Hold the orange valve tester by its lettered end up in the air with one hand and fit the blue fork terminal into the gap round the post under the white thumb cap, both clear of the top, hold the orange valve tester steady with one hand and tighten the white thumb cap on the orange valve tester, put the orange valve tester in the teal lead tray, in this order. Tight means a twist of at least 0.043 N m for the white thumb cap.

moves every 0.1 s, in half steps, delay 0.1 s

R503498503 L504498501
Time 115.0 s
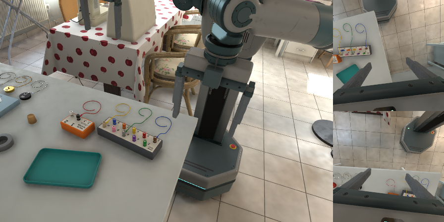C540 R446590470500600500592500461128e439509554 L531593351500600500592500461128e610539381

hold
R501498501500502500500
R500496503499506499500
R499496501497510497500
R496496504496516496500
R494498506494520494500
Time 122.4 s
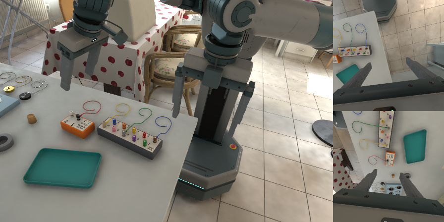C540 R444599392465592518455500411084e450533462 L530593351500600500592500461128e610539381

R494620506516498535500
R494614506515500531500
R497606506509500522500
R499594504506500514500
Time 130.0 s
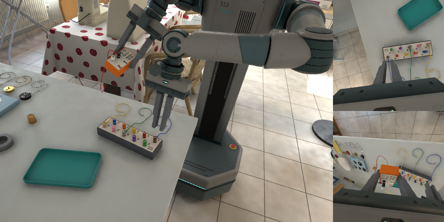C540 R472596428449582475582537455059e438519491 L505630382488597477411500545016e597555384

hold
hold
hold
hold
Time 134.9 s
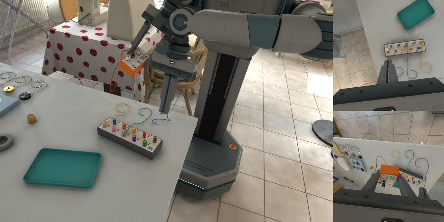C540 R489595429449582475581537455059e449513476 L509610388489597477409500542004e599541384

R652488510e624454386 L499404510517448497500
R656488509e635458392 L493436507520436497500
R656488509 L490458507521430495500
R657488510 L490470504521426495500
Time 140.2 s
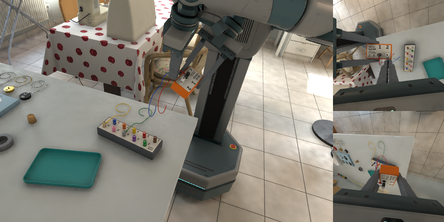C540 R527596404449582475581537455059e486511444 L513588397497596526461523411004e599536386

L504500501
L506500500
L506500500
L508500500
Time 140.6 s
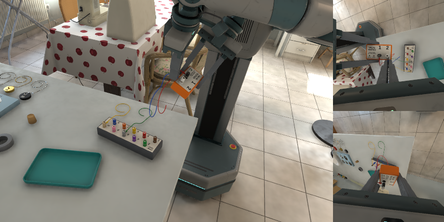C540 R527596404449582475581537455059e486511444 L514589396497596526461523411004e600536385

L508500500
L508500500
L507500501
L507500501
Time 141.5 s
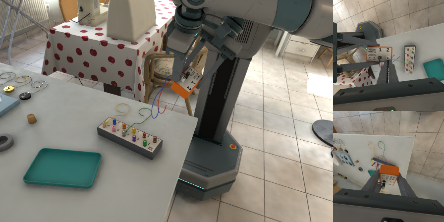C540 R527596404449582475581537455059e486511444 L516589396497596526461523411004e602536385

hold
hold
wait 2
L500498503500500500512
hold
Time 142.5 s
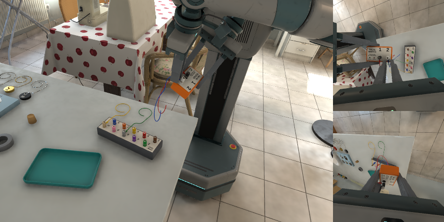C540 R527596404449582475581537455059e486511444 L515589396497596526461523411016e601536385

L503498503
L508498500503498506500
L513496498506496511500
L515496496506496517500
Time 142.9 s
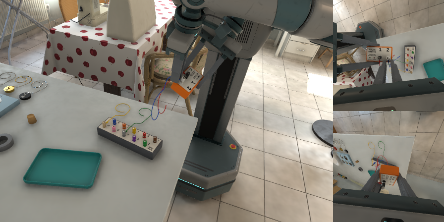C540 R527596404449582475581537455059e486511444 L516589396496596526461523411016e602536384

L517496494507496518500
L518494493507496518500
L518494495507494518500
L517494494507494518500
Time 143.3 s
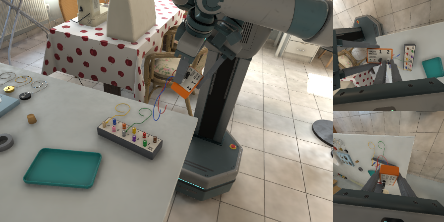C540 R527596404449582475581537455059e486511444 L518589395486594530461523411016e613540380

L515494496506496517500
hold
L506496500503498506500
hold
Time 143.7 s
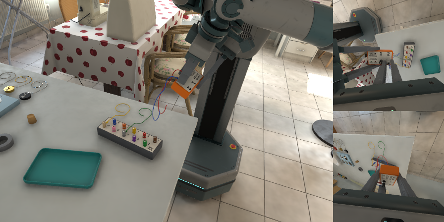C540 R527596404449582475581537455059e486511444 L520588394477592533461522411016e619542378

hold
hold
L500498503500500500493
hold
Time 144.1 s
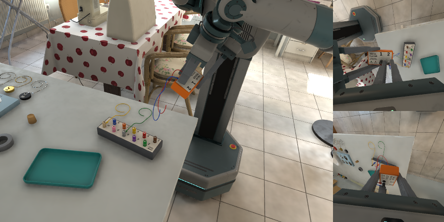C540 R527596404449582475581537455059e486511444 L521588394477592533462523410016e619542378

L501498504500500500496
hold
L501498504500502500496
L500500503496522507500
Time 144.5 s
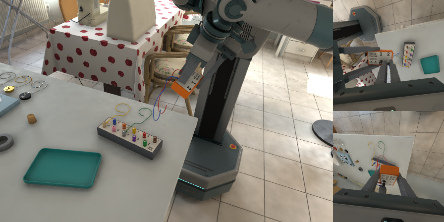C540 R527596405449582475581537455059e486511444 L521588394477592533462523410010e619542378

L500500503489548517500
L500500503481580529500
L500498503474604539500
L500498503470620543500
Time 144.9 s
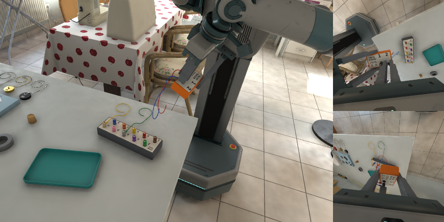C540 R527597404449582475581537455059e486511444 L520588393477591533436512424010e619544378

R500496503 L501498504468626547500
L501498504468630547500
L501500504467630549500
L500500503467630549500
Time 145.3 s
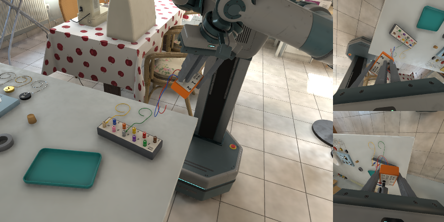C540 R527596405449582475581537455059e486511444 L521588394477591533403478492010e617550377

L500500503467630549500
L500500503468632547500
L500498503467630546500
L500498503471612541500
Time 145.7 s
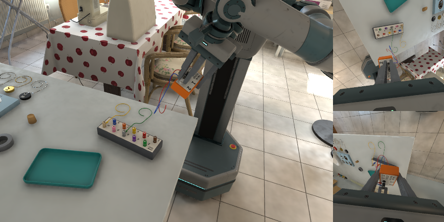C540 R527596405449582475581537455059e486511444 L520588394477591533431460561010e616555377

L501500504478586531500
L503498503483564523500
L503500503488552519500
L500500503489546517500
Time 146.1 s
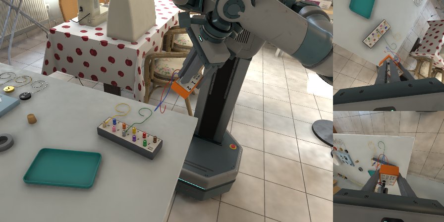C540 R527596405449582475581537455059e486511444 L520588394477592533466461585010e615557377

L500500503489544517500
L500498503483562523500
L501498504478588531500
L501498504471612539500
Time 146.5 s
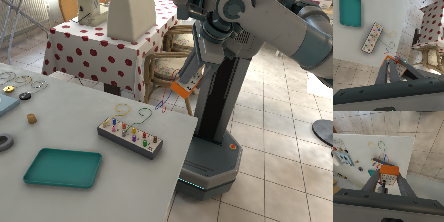C540 R527596405449582475581537455059e486511444 L520588394477591533497465594010e615558377

L501500504468624544500
L500500503467628546500
L500500503467630546500e493506502
L500498503467630546500e497496500
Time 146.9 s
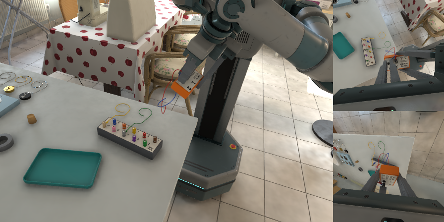C540 R527596405449582475581537455059e486511444 L520588394477591533562488577010e613561378

L501498504467632546500
L503498503468632547500
L501498504468632547500
L500500503468628547500e499496499
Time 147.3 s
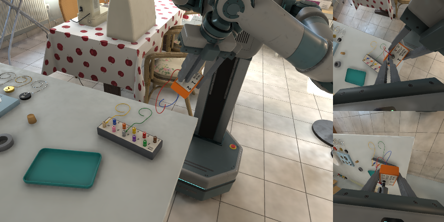C540 R527596405449582475581537455059e486511444 L520588394477591533597522507010e613562378

L500500503468624544500
L503500503475596534500
L501498504485558521500
hold
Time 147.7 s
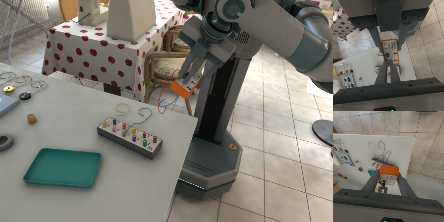C540 R527596405449582475581537455059e486511445 L520588394477591533579538452010e613562378

L500500503497510503500
hold
hold
hold
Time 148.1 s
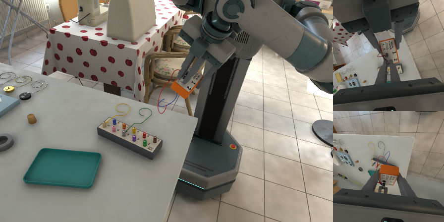C540 R527597405449582475581537455059e485511445 L520588394477591533576538448010e613562378

hold
hold
hold
L503498503500500500510
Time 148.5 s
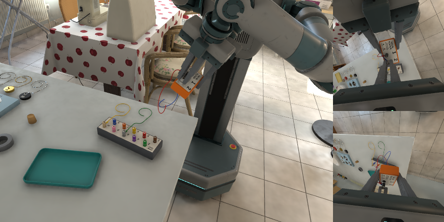C540 R527597405449582475581537455059e485511445 L520588394477591533576538448010e613562378

L503498503500500500506
hold
L500498503
hold
hold
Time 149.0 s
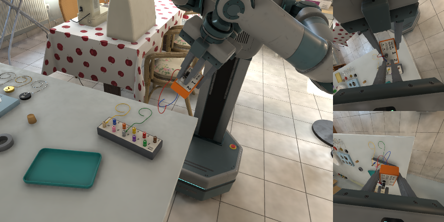C540 R527596404449582475581537455059e486511445 L520588394477591533576538448016e613562378

L500498503501494499500
L501498501508468489500
L503498503515438479500
L503498503521416470500
L503498503522408466500
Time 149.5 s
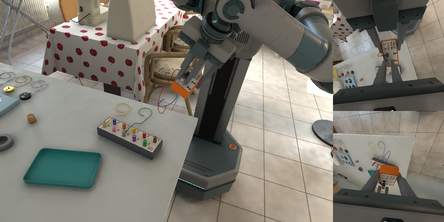C540 R527596404449582475581537455059e486511445 L521589394477591533587535466016e614561378

L500500503521418470500
L499506504518432476500
L497508506514444480500
L499508507512448481500
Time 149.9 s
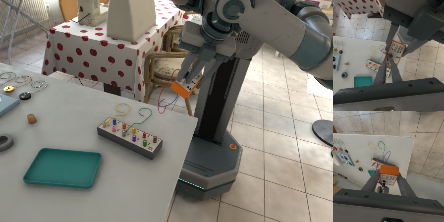C540 R527596405449582475581537455059e486511445 L520589394477591533597521510016e614559377

L500506506515440479500
L501502504517428474500
L500500503519418471500e507480498
L500498503522414469500
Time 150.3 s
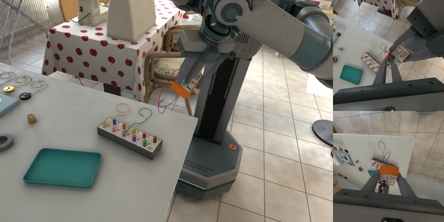C540 R527596404449582475581537455059e486511445 L520590394477592533589506544016e615558377

L501498501522412469500
L501498501522412469500
L501498501522410469500
L500498503522412469500
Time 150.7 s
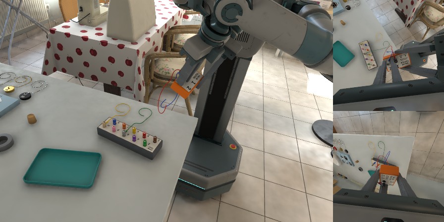C540 R527596404449582475581537455059e486510444 L520590394477592533558485580016e617554377

L500498503519426474500
L500498503514442480500
L503492500510464487500
L504488499506478491500
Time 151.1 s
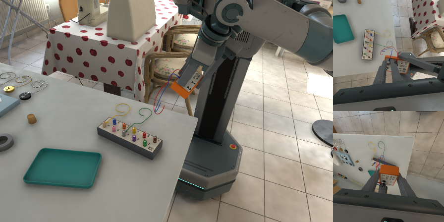C540 R527596405449582475581537455059e486510444 L520590394477591533520471594016e617552377

L504486499506478491500
L503488500508466489500
L501492501517436477500
L501496501522406466500
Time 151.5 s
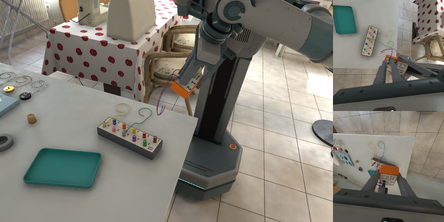C540 R527596404449582475581537455059e486510444 L521589394477591533503466594016e618550377

L501498501529386459500
L500498503530376454500
L500498503532372453500
L500498503532370453500
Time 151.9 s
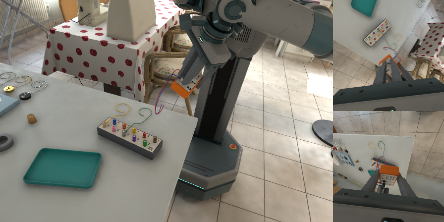C540 R527596404449582475581537455059e486510444 L521589394477591533442460571016e619546377

L501498501532368453500
L501498501532368453500e507462507
L501498501532368453500
L500498503533370454500
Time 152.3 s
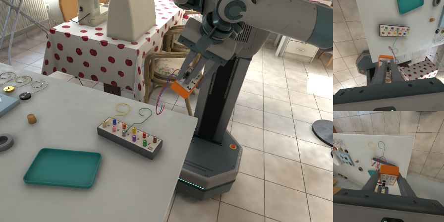C540 R527596404449582475581537455059e486511444 L521589394477592533404474506016e620539378

L500496503533370454500
L500496503533370451500
L500498503533370451500
L500498503530376454500
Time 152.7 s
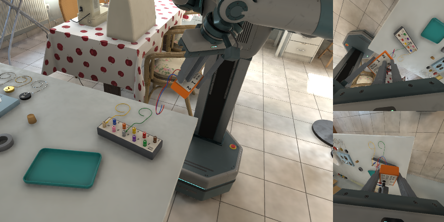C540 R527596404449582475581537455059e486511444 L521588394477591533422503438016e621532380

L500498503522408469500
L501498501512448481500
hold
L501498501
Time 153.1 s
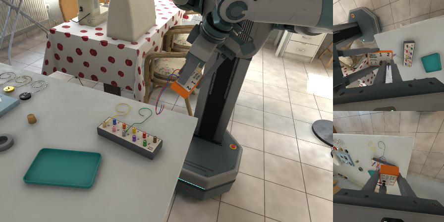C540 R527596405449582475581537455059e486511444 L521588394477591533460522411016e621529381

hold
hold
L501498504500500500493
hold
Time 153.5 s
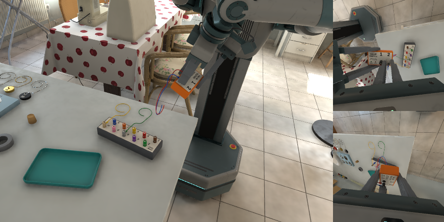C540 R527596405449582475581537455059e486511444 L521588394477592533463523410010e621528381

L501498504500500500496
hold
L500498503499504501496
L500498503493528510500
L500498503486556520500
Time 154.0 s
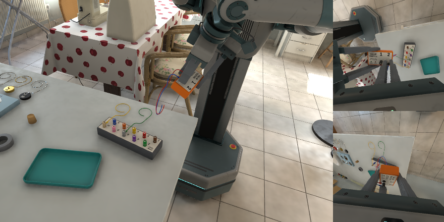C540 R527596405449582475581537455059e486511444 L521588394477592533461523411010e621529381

L500498503478588531500
L500498503472608540500
L501498504470620546500
L501498504468626547500
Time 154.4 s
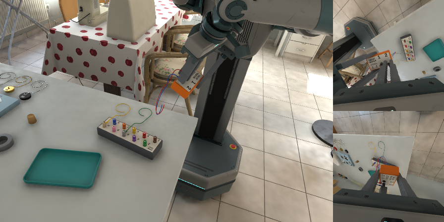C540 R527596405449582475581537455059e486511444 L521588393477592533422503437010e620534379

L501498504468628547500
L501498504468630547500
L501500504468630547500
L501500504468630547500
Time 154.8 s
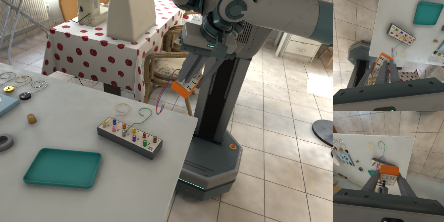C540 R527596405449582475581537455059e486510444 L521588393477592533403477494010e620539378

L501500504467630546500e490536496
L501498504467630546500
L501498504467630546500
L501500504467630546500
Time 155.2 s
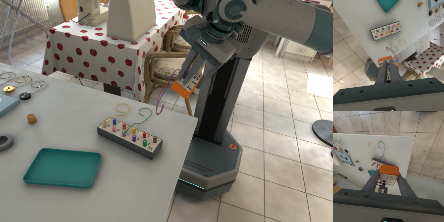C540 R527596405449582475581537455059e486510444 L520588393477592533440460569010e619546377

L503500503468630547500
L503500503468630547500
L503500503467630546500
L503500503467630546500
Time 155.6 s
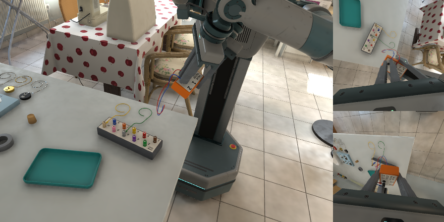C540 R527596405449582475582537456059e486510444 L520588394476591533502466594010e618551377

L503500503467630546500
L503500503467630546500
L503500503467630546500
L501500501467630546500
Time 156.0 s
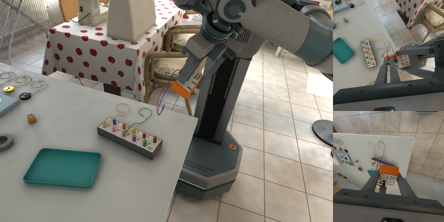C540 R527596404449582475582537456059e486511444 L521588394476591533576496565010e616556377

L501500501468626544500
L501498501470620543500
L501498501472604537500
L501498501478586531500
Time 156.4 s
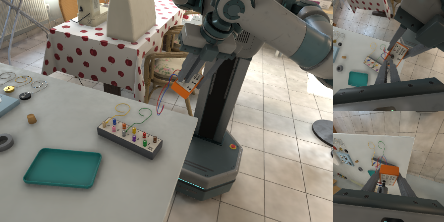C540 R527596404449582475582537456059e486511444 L521588394477591533597524501010e614560378

L501500501481572526500
L501500501482566524500
L501498501483564523500
L501498501483562523500
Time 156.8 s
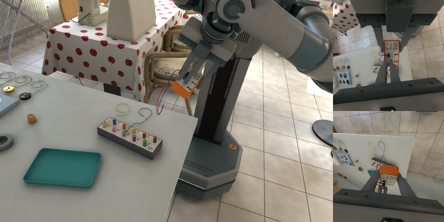C540 R527596404449582475582537456059e486511444 L521589394477591533584536460010e613562378

L501498501486550517500
L501498501490538513500
L501498501493528510500
L500498503500496500500
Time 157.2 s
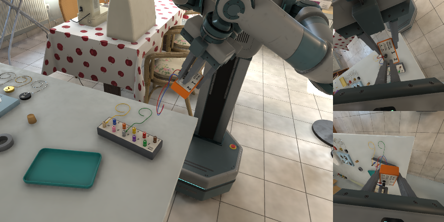C540 R527596404449582475581537455059e486511444 L521588394477591533566540436010e613563378

hold
hold
hold
R501498501 L501498501501498499500
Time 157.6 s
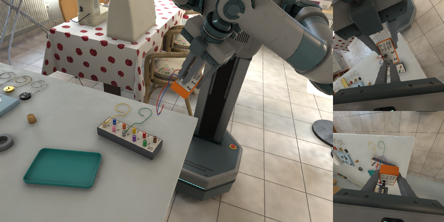C540 R527596404449582475582537456059e486511444 L521589394476591533568540438010e613563378

L501498501500502500500
L501498501496516504500
L500498503492534511500e504484499
L500498503488548516500
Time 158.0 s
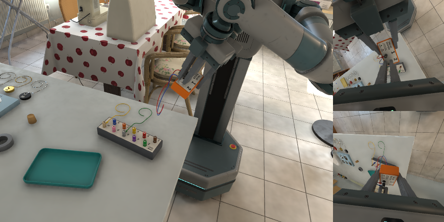C540 R527596404449582475581537455059e486511444 L521589394477591533565540436010e613562378

L500498503486552520500
L500498503489540514500
R500496503500498500500 L500498503493524510500
hold
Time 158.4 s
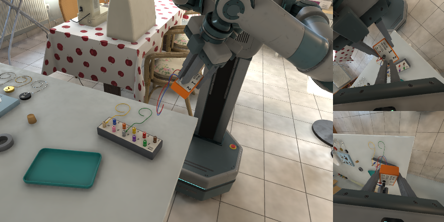C540 R527597404449582475581537455059e486511444 L521589394477591533544540420010e613561378

hold
hold
hold
L503498503500502500510
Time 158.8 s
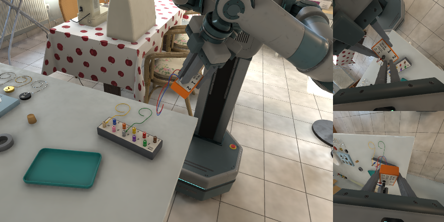C540 R527596404449582475581537455059e486511444 L521589394477591533541540418010e614561378

L503498503500500500506
hold
L500498503
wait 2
L501496501
